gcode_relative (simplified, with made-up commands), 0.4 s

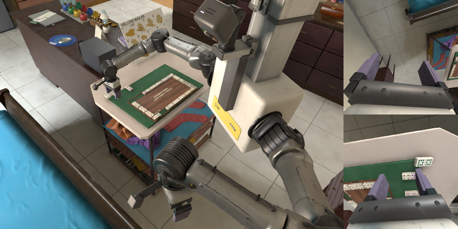R 456 -585 78, 0 0 -100, 49 -87 0, 65. L 438 281 423, 0 0 -100, 0 -100 0, 94. Base. Camera 559 524 1010, -28 -64 -72, -93 37 3

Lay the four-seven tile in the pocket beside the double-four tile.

T1 G91 G1 X-13.2 Y-31.6 Z-22.0 A0.3 B0.0 C-4.3 S64.9
